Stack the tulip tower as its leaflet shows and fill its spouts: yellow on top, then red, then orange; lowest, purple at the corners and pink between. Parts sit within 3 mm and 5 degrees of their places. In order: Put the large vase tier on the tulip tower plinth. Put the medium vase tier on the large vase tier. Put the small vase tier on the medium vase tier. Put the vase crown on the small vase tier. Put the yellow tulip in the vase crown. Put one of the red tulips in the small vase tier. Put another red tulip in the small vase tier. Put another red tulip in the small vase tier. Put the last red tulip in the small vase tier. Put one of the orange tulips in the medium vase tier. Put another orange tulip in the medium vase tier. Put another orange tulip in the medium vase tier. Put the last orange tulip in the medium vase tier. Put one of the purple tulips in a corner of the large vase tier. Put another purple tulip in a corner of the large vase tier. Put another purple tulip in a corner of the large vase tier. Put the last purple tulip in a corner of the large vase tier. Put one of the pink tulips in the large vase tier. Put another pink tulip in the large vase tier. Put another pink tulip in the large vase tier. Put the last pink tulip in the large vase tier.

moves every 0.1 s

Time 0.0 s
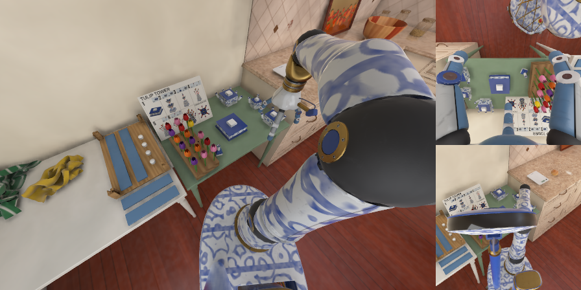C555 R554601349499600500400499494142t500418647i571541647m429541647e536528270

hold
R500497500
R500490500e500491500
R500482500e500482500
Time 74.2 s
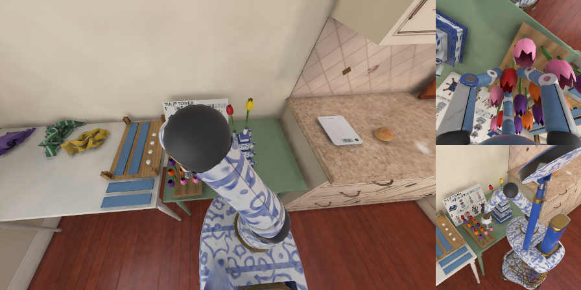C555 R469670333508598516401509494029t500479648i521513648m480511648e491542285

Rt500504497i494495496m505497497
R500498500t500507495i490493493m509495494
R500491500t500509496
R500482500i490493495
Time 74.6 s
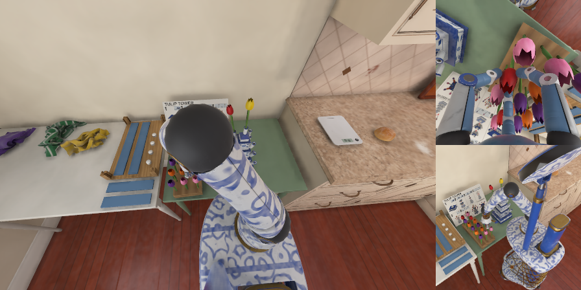C555 R469668333508598516401509494029t500479646i520512646m481511646e493541284

R500474500
R500470500
R500473500m509495496
R500481501
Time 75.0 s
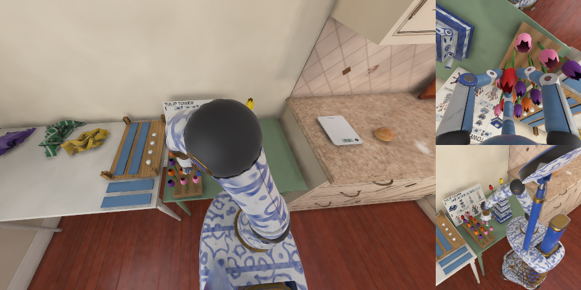C555 R469657333507598516401508494028t500479647i520512646m481511646e501536280

R500490501
hold
hold
hold
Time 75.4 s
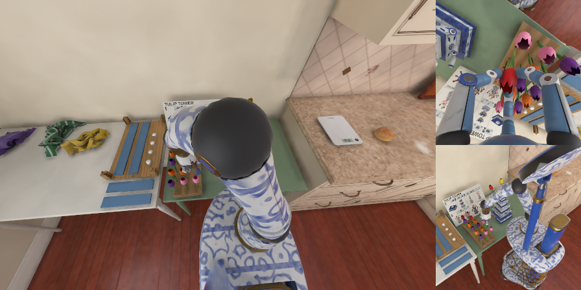C555 R469654333508598516401509494028t500479647i520512646m481511646e502535280

R504486500
R510470500
R519459501501500499500
R525455502501500498500
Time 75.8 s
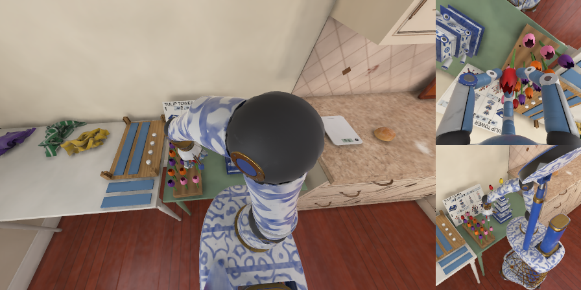C555 R474641334508598517401509494028t500479647i520512646m481511646e513531277

R528454503502500498500
R531454505503500497500
R531454506503501496500i490492495m509496496
R531454508504501496500e541500493
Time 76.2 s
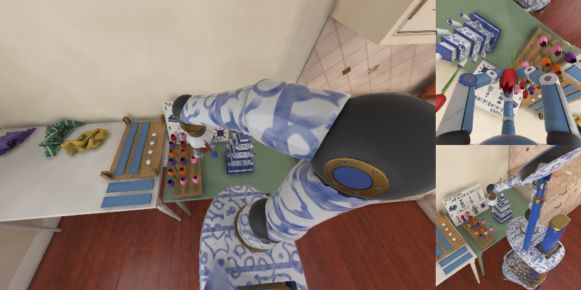C555 R487621336511597520401512495028t500479647i520512646m481511645e533528272

R531454509504500496500e539502494
R532455509504500496500
R533456509504501495500
R534458510505501495500
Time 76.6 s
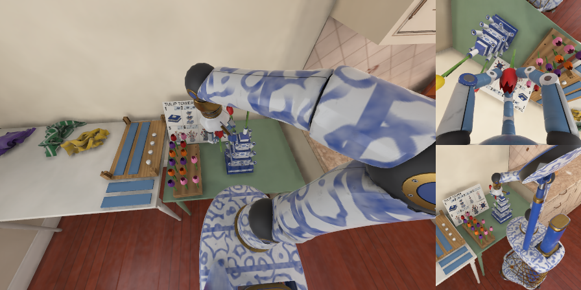C555 R502601340516595526402517496028t500479647i521512646m481511645e550530268

R534467511505500494500
R533478511505500494500
R523492509504500496500t500509496m508496497
R513504507
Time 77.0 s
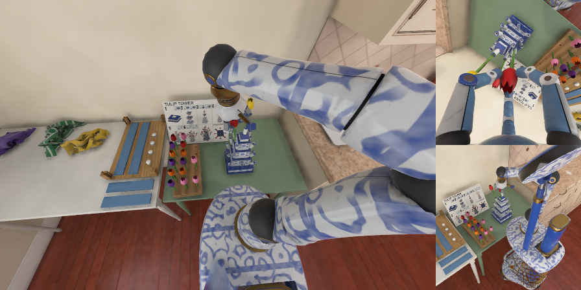C555 R513594344520593532403523496028t500479646i521512646m481511646e557531265

R506510504501500498500
R502510502e501500503
R502508501
R502507502
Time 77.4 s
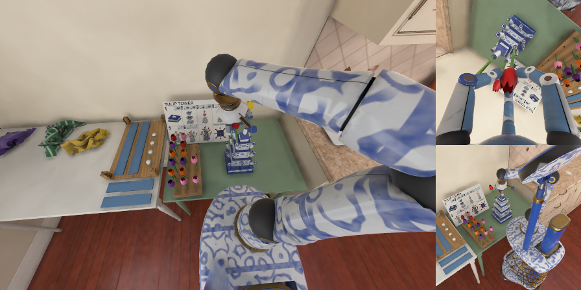C555 R515598345522592532403524497028t500479646i521512646m481511646e557531266

R501505501
hold
hold
hold
R500505503499500501500
